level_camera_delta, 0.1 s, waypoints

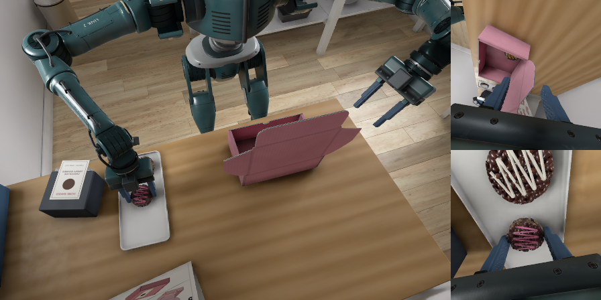R -243 705 257, 5 97 -25, 97 1 26, 61. L 345 506 392, -50 82 -28, 49 1 -87, 55. Base. Camera 724, 0 87 50, 100 1 0

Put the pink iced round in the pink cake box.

R506465502499500500496 L500500500500498500500 B500500500
